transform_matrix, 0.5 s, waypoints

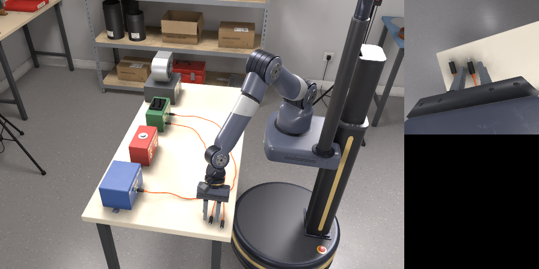R 331 522 815, -1 42 -91, 100 4 1, 30. Camera 205 1328 1824, 15 -77 -62, -98 -20 1
matrix: -0.039 0.999 -0.007 0.331 0.906 0.038 0.423 0.522 0.422 0.010 -0.906 0.815; gripper: 0.030

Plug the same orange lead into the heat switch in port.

matrix: -0.031 0.999 -0.009 0.331 0.905 0.032 0.423 0.522 0.423 0.005 -0.906 0.815; gripper: 0.000
